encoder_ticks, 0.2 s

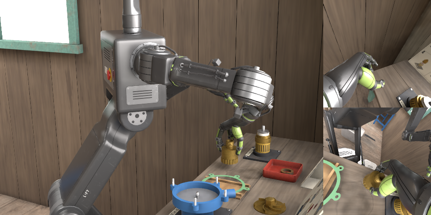R joints 85 58 -109 115 116 -56 -79, 316 -165 70, 1 1 -100, -51 86 0, 49, tips 15 15 125, 24 79 126, 6 79 125, -10 41 58, -21 39 53. L joints 21 31 -37 130 2 -80 102, 482 105 150, 44 -57 -70, -80 -60 -2, 32, tips 15 -14 124, 15 -80 125, 6 -44 74, -10 -40 66, -22 -39 60. Torso joints 433. Base. Camera -317 -1534 641, 26 93 -27, 96 -28 -2
3013,2703,812,3357,3366,1409,1149,49,15,15,125,24,79,126,6,79,125,-10,41,58,-21,39,53,2285,2402,1629,3527,2076,1138,3209,32,15,-14,124,15,-80,125,6,-44,74,-10,-40,66,-22,-39,60,433,0,0,2048

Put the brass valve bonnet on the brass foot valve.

3053,2673,853,3331,3411,1334,1150,34,16,31,122,23,69,124,6,70,123,-10,41,57,-21,40,52,2285,2402,1629,3526,2077,1139,3209,33,15,-15,124,15,-80,125,6,-44,74,-10,-40,66,-21,-39,60,433,0,0,2048
